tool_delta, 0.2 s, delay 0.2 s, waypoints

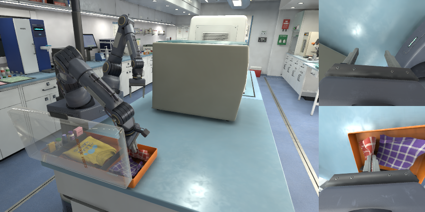R -104 498 785, 14 93 34, -36 37 -86, 3. L -151 419 1347, -3 100 -8, -99 -4 -13, 79. Base. Camera 579, 1 34 94, 100 -2 0

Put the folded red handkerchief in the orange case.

R501524514495500500497 L500500500500500501500 B500500500
